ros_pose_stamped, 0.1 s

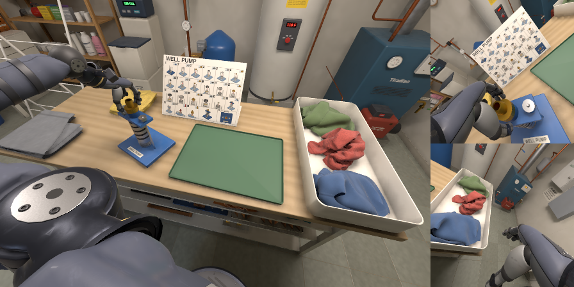R 515 -325 274, 0 0 -100, 100 0 0, 96, tips 15 -12 123, 21 106 124, 4 106 125, -13 107 122, -28 104 102. L 357 608 221, 0 0 -100, -96 -27 0, 54, tips 14 -13 124, 24 -81 125, 6 -82 125, -10 -40 66, -21 -40 59. Base. Head 36 47. Camera 114 47 586, 55 40 -73, 59 -81 0
right_pose: {position: {x: 0.5154, y: -0.3246, z: 0.2741}, orientation: {x: -0.707, y: -0.707, z: 0.000, w: 0.001}}
right_gripper: {position: 0.0960}
right_thumb: {thumb_x: 0.0149, thumb_y: -0.0120, thumb_z: 0.1231}
right_index: {index_x: 0.0211, index_y: 0.1056, index_z: 0.1242}
right_middle: {middle_x: 0.0039, middle_y: 0.1063, middle_z: 0.1253}
right_ring: {ring_x: -0.0125, ring_y: 0.1067, ring_z: 0.1216}
right_little: {little_x: -0.0282, little_y: 0.1043, little_z: 0.1022}
left_pose: {position: {x: 0.3566, y: 0.6082, z: 0.2210}, orientation: {x: 0.796, y: -0.605, z: 0.001, w: 0.002}}
left_gripper: {position: 0.0541}
left_thumb: {thumb_x: 0.0135, thumb_y: -0.0126, thumb_z: 0.1240}
left_index: {index_x: 0.0238, index_y: -0.0815, index_z: 0.1254}
left_middle: {middle_x: 0.0059, middle_y: -0.0818, middle_z: 0.1251}
left_ring: {ring_x: -0.0103, ring_y: -0.0400, ring_z: 0.0660}
left_little: {little_x: -0.0214, little_y: -0.0395, little_z: 0.0591}
base: {forward: 0.0000, left: 0.0000, turn_left: 0.000}
head: {pan: 0.627, tilt: 0.822}

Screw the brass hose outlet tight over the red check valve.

right_pose: {position: {x: 0.5159, y: -0.3247, z: 0.2741}, orientation: {x: -0.707, y: -0.707, z: 0.000, w: 0.001}}
left_pose: {position: {x: 0.3571, y: 0.6080, z: 0.2206}, orientation: {x: 0.883, y: -0.470, z: 0.001, w: 0.002}}
left_gripper: {position: 0.0543}
left_thumb: {thumb_x: 0.0138, thumb_y: -0.0126, thumb_z: 0.1240}
left_middle: {middle_x: 0.0059, middle_y: -0.0816, middle_z: 0.1259}
left_ring: {ring_x: -0.0104, ring_y: -0.0399, ring_z: 0.0651}
left_little: {little_x: -0.0211, little_y: -0.0398, little_z: 0.0587}
head: {pan: 0.626, tilt: 0.822}
